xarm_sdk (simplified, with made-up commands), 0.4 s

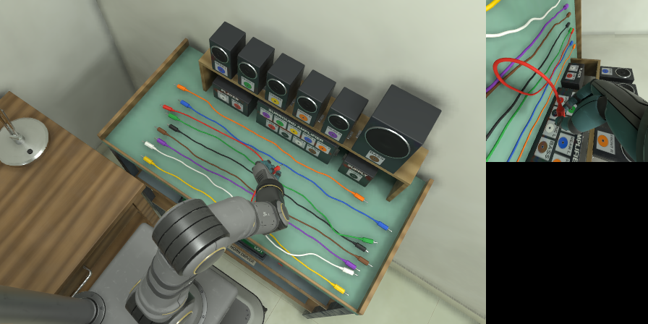R 471 -9 92, 66 -18 -73, 30 95 4, 3, tips 12 28 104, 14 49 105, 5 38 53. Base. Camera 111 -148 1062, 32 21 -92, 56 -83 0
arm.set_servo_cartesian([471.4, -8.8, 91.6, 176.6, 43.3, 160.2])
arm.set_gripper_position(27)
arm.move_thumb(11.6, 28.4, 104.2)
arm.move_index(13.6, 49.4, 105.0)
arm.move_middle(5.5, 37.8, 53.1)
base.move(0.0, 0.0, 0.0)

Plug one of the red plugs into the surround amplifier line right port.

arm.set_servo_cartesian([528.6, 67.4, 61.1, 176.1, 42.8, 177.8])
arm.set_gripper_position(0)
arm.move_thumb(12.6, 37.5, 101.2)
arm.move_index(14.5, 40.4, 102.0)
arm.move_middle(5.5, 38.1, 53.2)
base.move(0.0, -0.1, 0.0)
